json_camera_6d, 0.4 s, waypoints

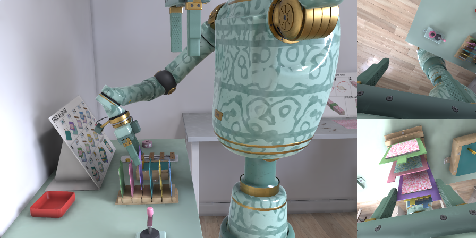R -133 123 1128, 38 89 24, -4 -25 97, 79. L 10 -130 625, 1 97 25, -24 -24 94, 110. Base. Camera 1321, -1 -97 -25
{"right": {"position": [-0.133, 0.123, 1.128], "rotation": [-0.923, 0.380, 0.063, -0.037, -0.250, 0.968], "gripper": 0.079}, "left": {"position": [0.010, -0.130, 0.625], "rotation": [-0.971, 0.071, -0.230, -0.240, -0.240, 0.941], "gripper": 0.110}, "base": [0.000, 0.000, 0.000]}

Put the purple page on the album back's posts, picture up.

{"right": {"position": [-0.121, 0.075, 1.211], "rotation": [-0.965, 0.260, 0.031, -0.036, -0.248, 0.968], "gripper": 0.074}, "left": {"position": [0.010, -0.131, 0.625], "rotation": [-0.971, 0.071, -0.230, -0.240, -0.240, 0.941], "gripper": 0.110}, "base": [0.000, 0.000, 0.000]}
